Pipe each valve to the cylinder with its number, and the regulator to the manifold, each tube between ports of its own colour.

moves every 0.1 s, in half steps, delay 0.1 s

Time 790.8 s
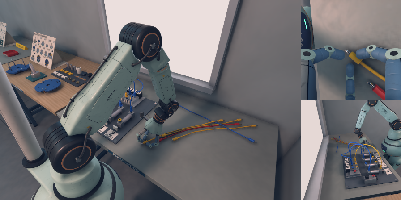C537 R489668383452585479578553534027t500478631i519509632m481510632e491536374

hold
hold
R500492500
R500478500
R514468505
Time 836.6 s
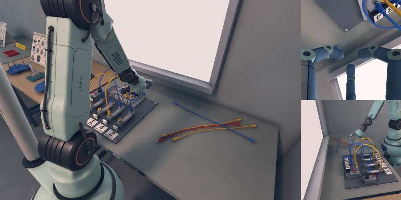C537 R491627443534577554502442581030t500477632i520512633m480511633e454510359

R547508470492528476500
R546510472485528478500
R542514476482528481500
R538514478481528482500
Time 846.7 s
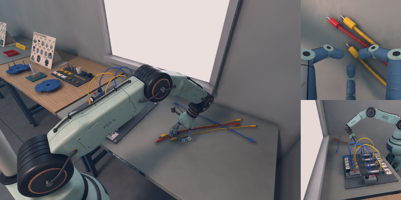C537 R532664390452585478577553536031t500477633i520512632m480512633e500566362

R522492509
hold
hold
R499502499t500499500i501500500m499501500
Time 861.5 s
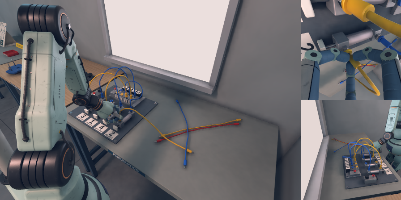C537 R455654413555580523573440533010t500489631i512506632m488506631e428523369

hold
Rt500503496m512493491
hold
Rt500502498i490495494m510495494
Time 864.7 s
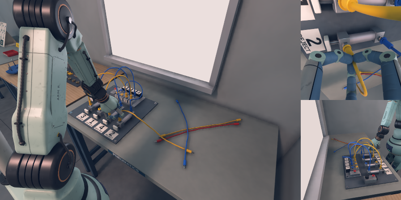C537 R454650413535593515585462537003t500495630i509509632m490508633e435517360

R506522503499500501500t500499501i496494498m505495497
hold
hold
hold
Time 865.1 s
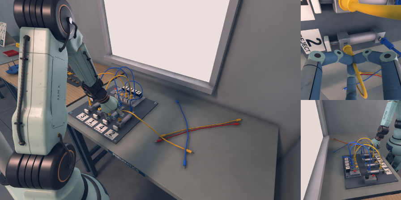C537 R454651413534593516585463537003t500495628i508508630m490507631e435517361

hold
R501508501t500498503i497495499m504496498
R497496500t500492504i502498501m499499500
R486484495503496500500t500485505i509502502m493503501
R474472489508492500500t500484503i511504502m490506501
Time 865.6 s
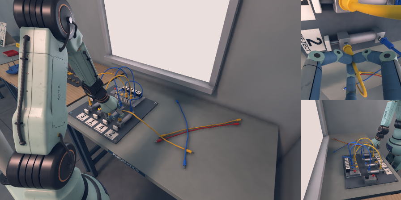C537 R454650413534593515585463537004t500493630i508507631m490506632e435517360

R467454494511490500500t500490501i510504501m492505500
R469438504516490501500i505503500
R478430515526490502500
R485426522533492503500
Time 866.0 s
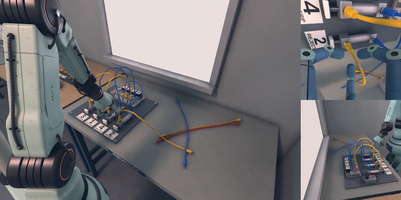C537 R448640413532591525582460540029t500477633i519511633m480511632e433511349

R495426523536494506500
R510428518534496507500
R544444500529504508500
R574464482522512509500m501500500
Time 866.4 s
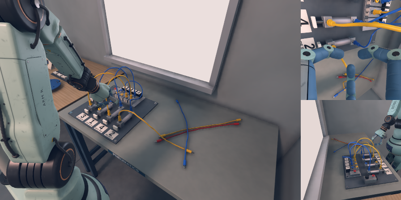C537 R447624418527583549582454532030t500477633i520512633m480512632e433505332

R590490469510518512500
R595510460500520511500
R596524459495522511500
R595530457493522513500
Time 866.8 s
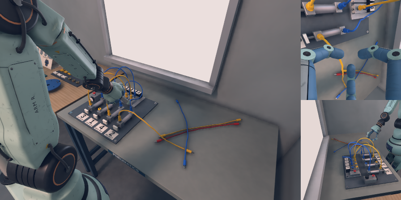C537 R465620412526580554589459518030t500477633i520512633m480512632e435503324

R592530458493522513500
R595530455495524514500
R592532455496522516500
R595532455498520514500
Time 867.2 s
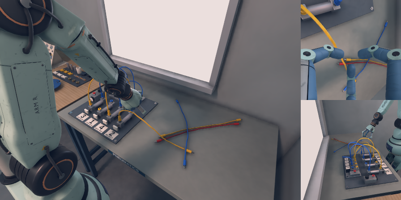C537 R486626403525585546595469504030t500477633i520512633m480512632e441505329

R595532455498520514500
R591532456498520514500
R589534452495518514500
R586536449489516517500
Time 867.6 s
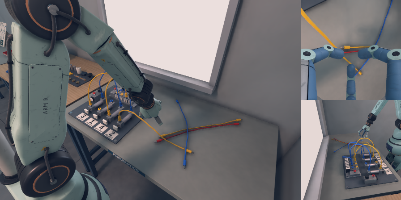C537 R506633393521589541598481490030t500477633i520512633m480512632e452508334

R579540445484514517500
R574546438478514518500
R566548433472512515500
R557548433469510512500
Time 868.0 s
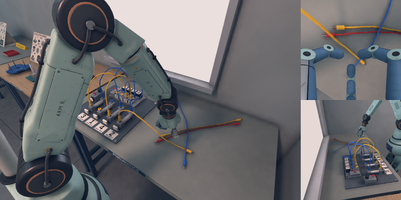C537 R524642380512595529598493481030t500477633i520512633m480512632e468515337

R547550435468510511500
R535548439471510508500
R525544444480510506500
R520540447490512505500
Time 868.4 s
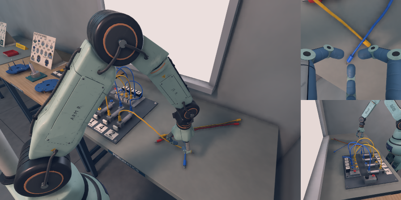C537 R534653365504600506597497474030t500477633i520512633m480512632e481524339

R515536451495512506500
R511532459496510504500
R506520476
R501506493500502500500
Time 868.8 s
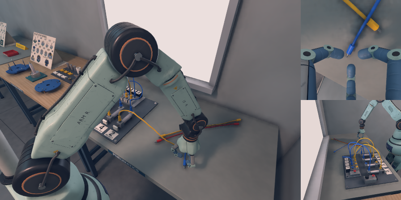C537 R538662354500600500594500466030t500477633i520512633m480512632e488529338

hold
hold
R502524504500488500500
R504546507500476500500
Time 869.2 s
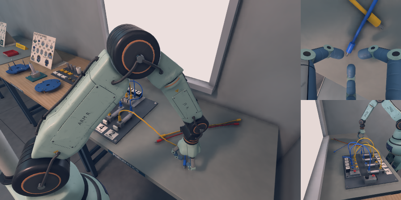C537 R538662353500600500594500465030t500477633i520512633m480512632e489530337

R506546505500482500500
R503530503t500505500i496497500m504497500
R500514500
R499506499t500504500i496497500m504497500
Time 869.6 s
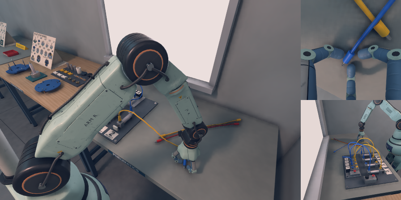C537 R539671354500600500597500476028t500478633i519511633m481511632e494535340

R500502500t500504500i496498500m504497500
R500504500i496498500m504497500
Rt500499500i499500500m501500500
R500504500t500502498i496497497m504498497
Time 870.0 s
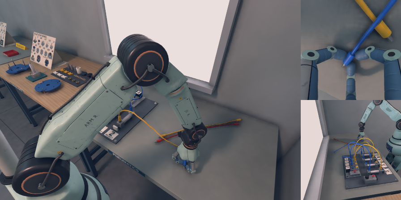C537 R539671354500600500597500476018t500483633i515509633m485509633e494536340

Rt500505496i492495494m508495494
R500502500t500507495i491494493m510494493
R500492500i494495495m508494494
R500482500t500508496i497495498m505494497
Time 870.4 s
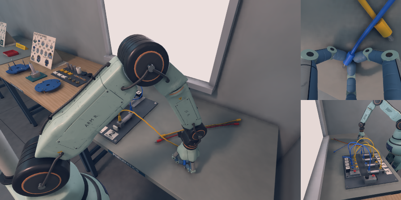C537 R539672354500600500597500476012t500483631i509507629m490508630e494536340

R500474500t500509496i499495500m501495500
R500472500
R500480500
Rt500509494i499494498m501493498
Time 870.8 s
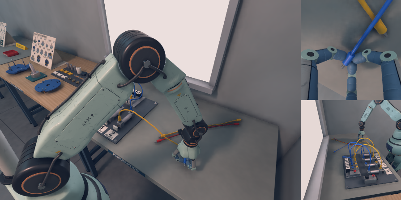C537 R539667354500600500597500476009t500483632i508507630m492507630e491533339

hold
hold
R506496500500498500500t500508495i495495496m504495496
R527476498500490500500
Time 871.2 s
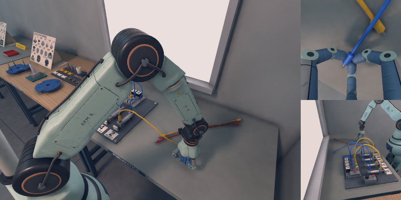C537 R539666354500600500597500476009t500483632i508507630m492507630e491532338

R552460494500482500500
R575470493500476500500
R586494493500472500500
R579522492500470500500
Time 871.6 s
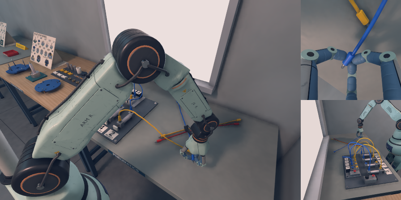C537 R549660353500600501599500488008t500483632i506507629m493507629e493533336

R559540495499472499500
R535548497499480499500
R511546500t500506496i498496497m503496497
R501528501501498499500t500502499i499499499m501499499
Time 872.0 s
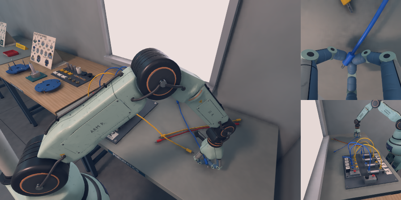C537 R562667352499600500600501508008t500483632i506507629m493507629e502544336

R500510500t500499500i501501500m499501500
Rt500497500i503501500m497501500
Rt500495499i505502500m495502500
Rt500493500i511504502m489504502
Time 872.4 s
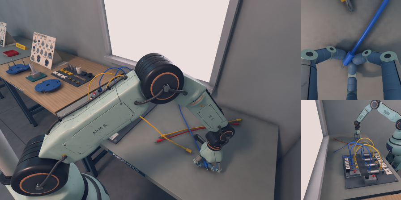C537 R563671352500600500600500509012t500481633i507508629m492508629e503546337

Rt500496500i510503503
Rt500499500m493502502
Rt500502500i504501502
Rm499500501
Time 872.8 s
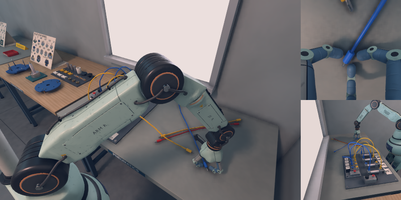C537 R563671352500600500600500508029t500475633i518511631m482512631e503546337

R500496500t500501500m499500501
R500476500
R500452500
R500434500
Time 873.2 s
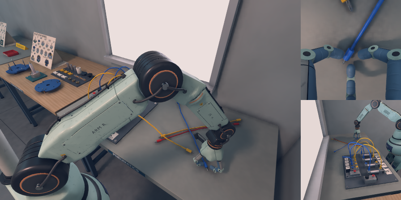C537 R563667352500600500600500509030t500477633i519512632m480512632e502545336

R500430500
R500456500
R500484500
hold
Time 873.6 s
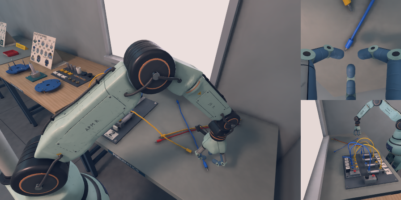C537 R562656352500600500600500509030t500477633i520512632m480512632e498538335

hold
R496498502506514500500
R493496502513528498500
R492496500516532498500
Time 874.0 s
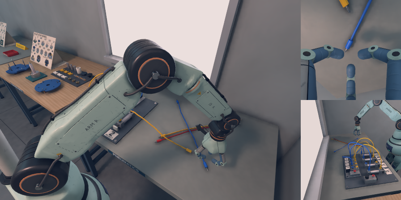C537 R562655352500600503600500501030t500477633i520512632m480512632e497537334

R490496502516534498500
R492496503516536498500
R492496503516534498500
R492496503513534498500
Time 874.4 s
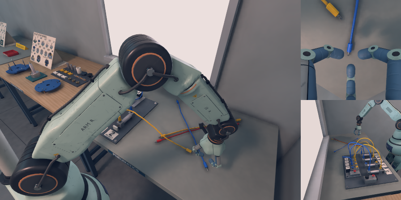C537 R560654353504599515597499475030t500477633i520512632m480512632e495534332

R492496503511534500500
R492496503514534500500
R492496503514534500500
R490496502511536500500
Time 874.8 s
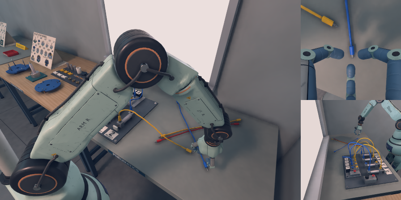C537 R559653354510597523587503450030t500477633i520512632m480512632e493531330

R489496503510536501500
R490496505513536501500
R492494503511534500500
R492496503510536501500
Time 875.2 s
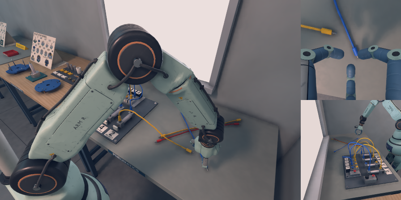C537 R557652355516595527570508429030t500477633i520512632m480512632e490528329

R490496505510536501500
R490496505510534501500
R489496506510534501500
R489496506510536501500
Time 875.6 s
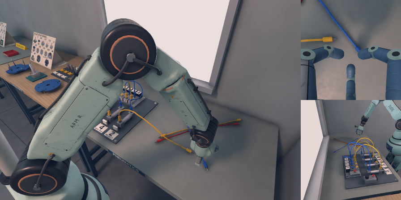C537 R555651356523593529548515414030t500477633i520512632m480512632e487525329

R490494505508536500500
R490496505507536501500
R489496506509536503500
R489496506507536501500
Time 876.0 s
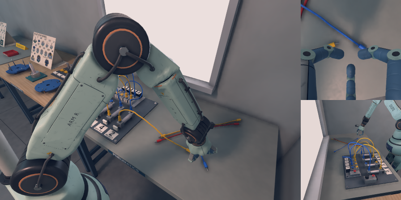C537 R553650357530591527522521405030t500477633i520512632m480512632e484523330

R489496506506536503500
R489496506506536503500
R490496507506536503500
R489496506507538501500
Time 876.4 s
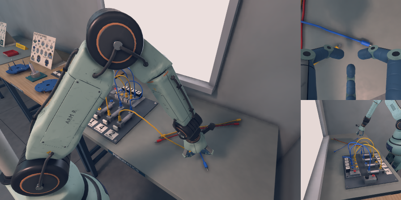C537 R550649358536591523495526404030t500477633i520512632m480512632e481521332

R489498506507536501500
R489498506507536501500
R489496506507536501500
R487496507508536500500
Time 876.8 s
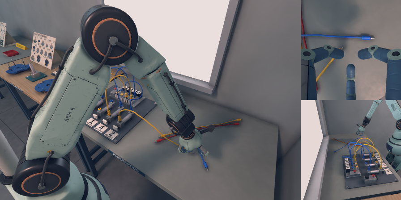C537 R548649359541590517468531411030t500477633i520512632m480512632e478520334

R489496506508536500500
R489498506510536498500
R487500507510536498500
R487500507510536495500
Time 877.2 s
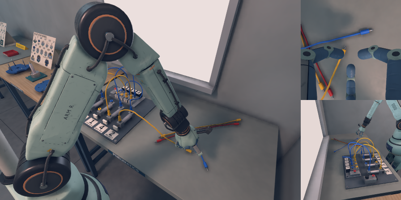C537 R546648360544589511445537425030t500477633i520512632m480512632e475519336

R489498506511534494500
R487498507513536495500
R487500507511536497500
R490500507511536497500
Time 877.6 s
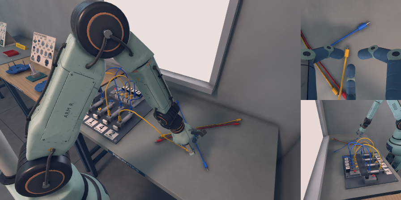C537 R543647362550587505429544446030t500477633i520512632m480512632e473518339

R490500507510536495500
R487500507510536495500
R487500507508536497500
R487500507508536497500
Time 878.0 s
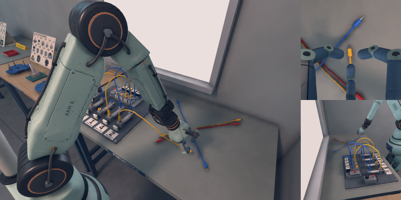C537 R541647363553585498418550471030t500477633i520512632m480512632e471519342

R490502507508536497500
R490504507508536497500
R489504509508536497500
R489504509508536497500
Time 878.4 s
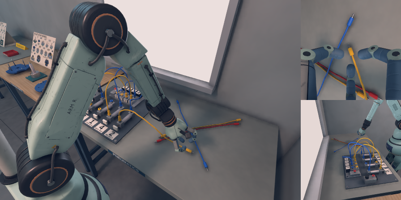C537 R538648365553584489415553498030t500477633i520512632m480512632e470520345

R492504509508534497500
R493504507508534497500
R493506507507534498500
R495506509506534497500
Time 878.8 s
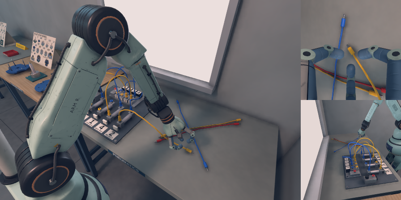C537 R537649366551584480419554523030t500477633i520512632m480512632e470521349

R497506509506532497500
R497506509507530498500
R497510509506528500500
R502526518503518500500
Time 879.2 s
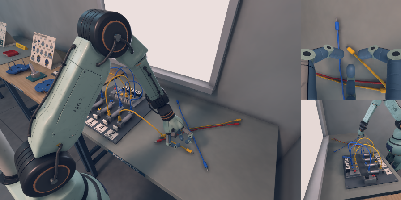C537 R535650368546584472428554545030t500477633i520512632m480512632e471524353

R508542529499506501500
R517550532
R522546526
R515528514501500501500
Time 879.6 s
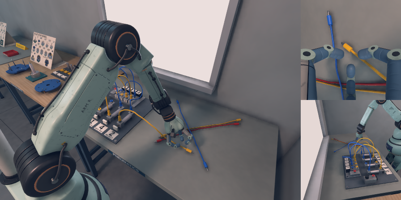C537 R538659373544585469431553548030t500477633i520512632m480512632e476532359

hold
hold
hold
hold
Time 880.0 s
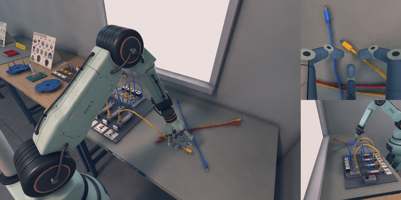C537 R539661374543585470430553549030t500477633i520512632m480512632e478535361

R511508494500490503500
R521514487503482506500
R525518482504478507500
R524520484504478507500
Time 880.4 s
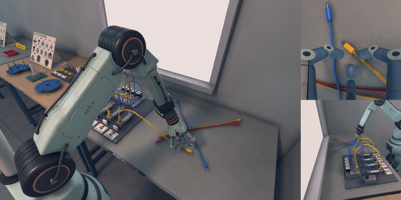C537 R542663373543587475425550543030t500477633i520512632m480512632e480535360

R518526490
R511530494501496501500t500505500i496497500m504498500
R506522497
R501510499t500505500i496497500m504498500
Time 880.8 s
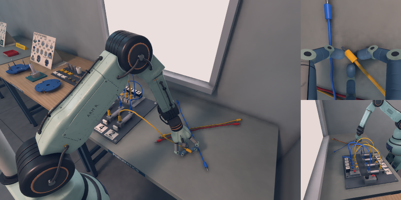C537 R545669371543588480420547538025t500480633i518511633m482511633e484538358

R499506501t500504500i496498500m504497500
R499506501t500498500i496498500m504497500
Ri496498500m504497500
Ri496497500m504498500
